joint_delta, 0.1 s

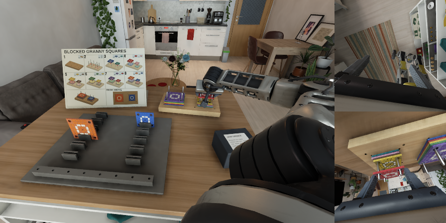R joints 118 105 -123 91 -138 58 65, 343 -728 92, 33 -64 -69, 89 45 0, 75. L joints 115 83 -85 127 -68 112 -132, 290 330 240, 0 0 -100, 0 -100 0, 110. Torso joints 406. Base. Head -53 34. Camera 93 -71 448, 49 -66 -56, -80 -60 0

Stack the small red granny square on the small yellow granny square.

R446484496490494459546490 L499501500501499499500500 B500500500 E501500
